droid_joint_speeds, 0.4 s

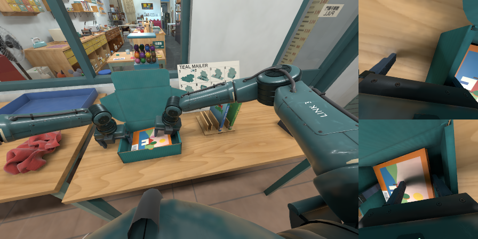R joints 96 20 -116 90 86 -48 75, 520 -20 42, 24 25 -94, 0 -97 -25, 69. L joints 92 38 -112 91 83 -66 55, 522 203 18, 14 4 -99, -1 -100 -4, 110. Torso joints 336. Base. Head -11 41. Camera 111 -16 492, 74 -15 -66, -20 -98 0

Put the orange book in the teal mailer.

[0.23, -0.16, -0.04, -0.02, 0.12, -0.36, 0.03, 0.34, 0.00, 0.00, 0.00, 0.00, 0.00, 0.01, 0.00, 0.00, 0.003, 0.000, 0.000, 0.000, 0.00, 0.00]
